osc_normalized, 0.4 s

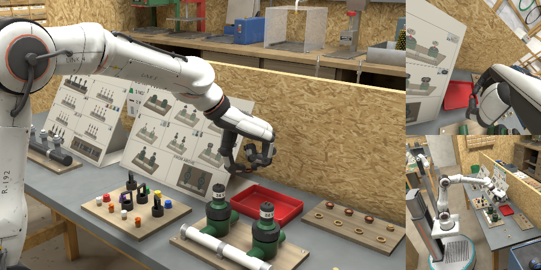R 682 68 124, 6 -3 -100, 91 -41 6, 4, tips 24 48 155, 25 84 157, 9 62 97, -14 58 86, -30 57 78. Base. Camera -15 -604 581, 59 73 -35, 77 -63 0

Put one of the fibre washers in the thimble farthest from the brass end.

[-0.290, 0.517, 0.061, -0.004, -0.004, 0.239, 0.99, 0.000, 0.000, 0.000, 0.000, 0.000, 0.000, 0.000, 0.000, 0.000, 0.000, 0.000, 0.000, 0.000, 0.000, 0.000, 0.000, 0.000, 0.000]
